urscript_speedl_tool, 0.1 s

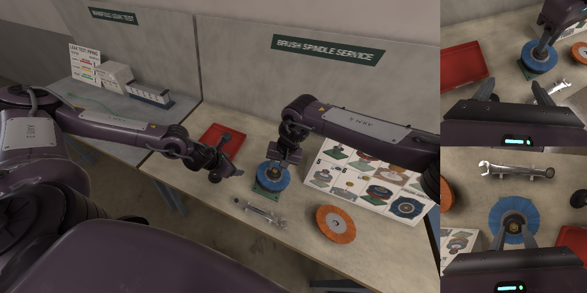R 223 554 353, 0 100 -1, -95 0 31, 35. L 51 527 353, 56 74 37, 55 0 -83, 80. Base. Camera 706, 0 77 64, 100 0 0

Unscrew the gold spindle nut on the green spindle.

speedl(in_tool([-0.003, 0.000, 0.041, -0.01, -0.03, 0.44]), a=5) # right
rq_move(189) # right
speedl(in_tool([0.000, 0.000, 0.000, 0.00, 0.00, 0.00]), a=5) # left
rq_move(70) # left
set_base([0.000, 0.000, 0.00])
